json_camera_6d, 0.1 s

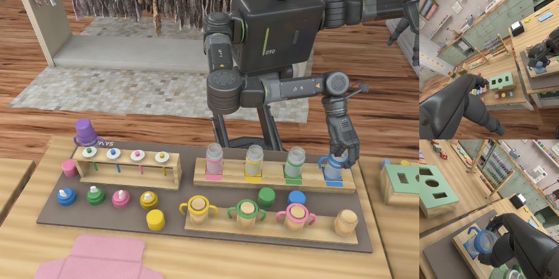R 390 48 975, 1 71 71, 32 67 -67, 53, tips 15 11 124, 24 79 125, 6 80 125, -10 42 56, -22 42 51. L 574 -261 962, 0 70 71, -30 -68 67, 96, tips 15 12 123, 21 -106 124, 4 -106 125, -13 -107 122, -28 -104 102. Base. Camera 855, -1 -70 -71
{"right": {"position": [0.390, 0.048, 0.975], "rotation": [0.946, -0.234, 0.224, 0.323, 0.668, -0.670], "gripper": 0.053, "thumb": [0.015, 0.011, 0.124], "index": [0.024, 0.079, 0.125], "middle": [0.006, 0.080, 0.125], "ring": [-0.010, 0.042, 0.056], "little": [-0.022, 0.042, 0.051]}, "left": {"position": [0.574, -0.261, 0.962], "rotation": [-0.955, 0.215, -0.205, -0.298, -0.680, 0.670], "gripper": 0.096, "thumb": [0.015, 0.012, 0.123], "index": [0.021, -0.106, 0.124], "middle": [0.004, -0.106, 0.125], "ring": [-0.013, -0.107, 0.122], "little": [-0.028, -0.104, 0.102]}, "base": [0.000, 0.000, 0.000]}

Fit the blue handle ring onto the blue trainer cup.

{"right": {"position": [0.390, 0.048, 0.975], "rotation": [0.946, -0.234, 0.223, 0.323, 0.668, -0.670], "gripper": 0.054, "thumb": [0.015, 0.010, 0.124], "index": [0.024, 0.081, 0.125], "middle": [0.006, 0.081, 0.125], "ring": [-0.011, 0.042, 0.056], "little": [-0.021, 0.041, 0.051]}, "left": {"position": [0.574, -0.261, 0.962], "rotation": [-0.955, 0.217, -0.204, -0.298, -0.680, 0.670], "gripper": 0.096, "thumb": [0.015, 0.012, 0.123], "index": [0.021, -0.106, 0.124], "middle": [0.004, -0.106, 0.125], "ring": [-0.013, -0.107, 0.122], "little": [-0.028, -0.104, 0.102]}, "base": [0.000, 0.000, 0.000]}
